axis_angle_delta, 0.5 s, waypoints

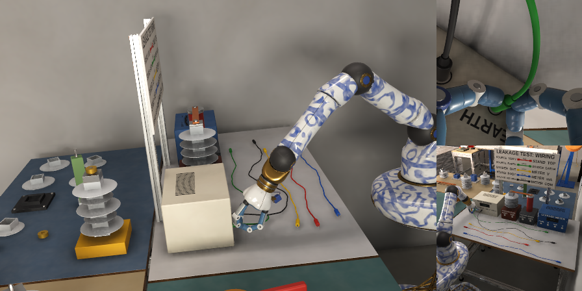R 657 291 44, 56 8 -83, -26 96 -8, 6, tips 0 -14 134, 8 6 132, -3 8 131. Base. Camera 482 1590 787, 15 -93 -34, -99 -13 -9

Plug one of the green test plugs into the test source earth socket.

position: -0.1 0.0 0.0; rotation: -0.10 0.23 0.97 0.1; gripper: 2.5; thumb: 0.0 -0.8 -0.2; index: 1.2 0.5 0.0; middle: -1.6 0.3 0.1
base: 0.0 0.0 0.0
